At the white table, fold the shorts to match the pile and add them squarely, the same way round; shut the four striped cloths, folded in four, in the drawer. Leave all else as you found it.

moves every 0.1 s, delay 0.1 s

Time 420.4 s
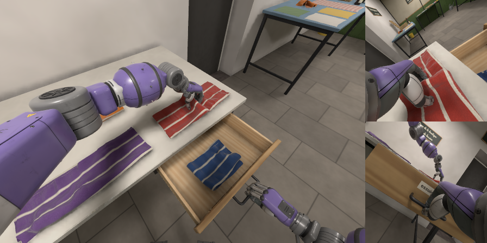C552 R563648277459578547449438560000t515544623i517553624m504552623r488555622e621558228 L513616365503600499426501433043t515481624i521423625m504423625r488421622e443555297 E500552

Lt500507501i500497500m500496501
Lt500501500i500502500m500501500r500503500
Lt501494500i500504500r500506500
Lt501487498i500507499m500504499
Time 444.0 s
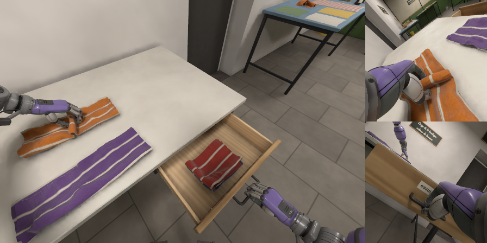C552 R563648277460578547449438560000t516544623i520553624m504551624r488553623e621558228 L386617337503600499424502435018t516464621i521432624m504430623r487430622e384541260 E500552

Lt500498500i500504500m500502501
Lt500496499i500505500m500503500r500503500
Rr501492496 Lt500494498i499506499m500504500r500503500
L498503498t500494498
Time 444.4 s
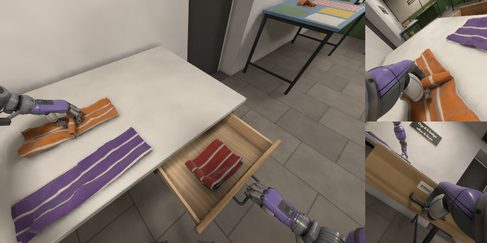C552 R563648277460578547449438560000t516544623i520553624m504551624r488553623e621558228 L386617337503600499424502435012t516462621i521435624m504433624r487434622e384541260 E500552

Li500504499m500503500r500502500
Lt500497500i500503500r500502500
L499502498t500497500i500503500m500502501r500502500
Li500503500r500502500
Rt504529483r502491496 Lt501496499i500504499m500502500r500503500
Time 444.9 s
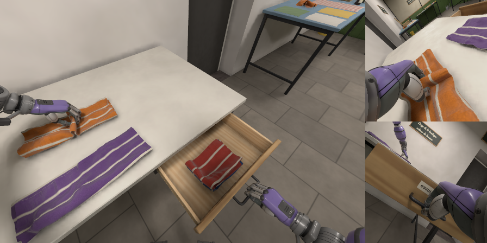C552 R563648277460578547449438560000t516544623i520553624m504551624r487553622e621558228 L386617337503600499424501435004t516457620i521439623m504437623r487437622e384541260 E500552

Li500504499m500502500
Li500504499m500502500
Lt500496499m500502500r500501500
Rt503529484r500492496 Lt500495499i500505499r500501500
L499502499m500502500
Lm500503500r500502500
Lt500494498i500506499
hold
